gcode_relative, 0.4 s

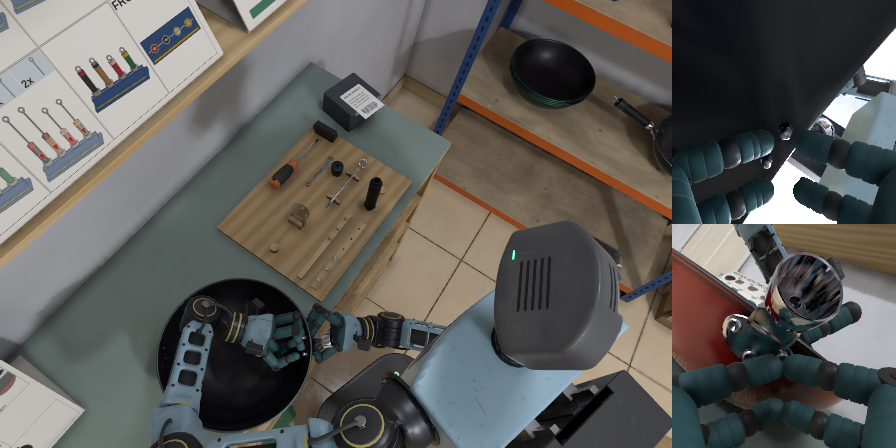R 311 176 65, 44 84 32, 60 -54 59, 0, tips 19 -8 108, 19 7 108, -19 6 110, -19 -7 113. L 279 187 88, -69 -66 -30, 16 -54 83, 12, tips 19 14 109, 19 -14 109, -19 -14 109, -19 14 109. Base. Camera 105 348 1090, 32 -34 -88, -60 -80 9

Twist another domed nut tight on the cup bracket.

T2 G91 G1 X9.2 Y-10.1 Z7.6 A29.8 B27.5 C28.5 S11.8
